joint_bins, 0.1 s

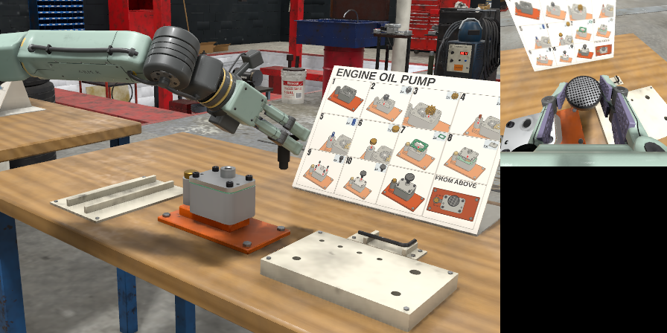R joints -81 102 79 126 -55 -63 112, 789 142 196, 82 14 -55, 17 -99 1, 53. Torso joints 614. Base. Camera 334 -716 420, 40 87 -28, 91 -41 1

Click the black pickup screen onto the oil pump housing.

115 126 126 128 122 136 140 84 128 128 128 128
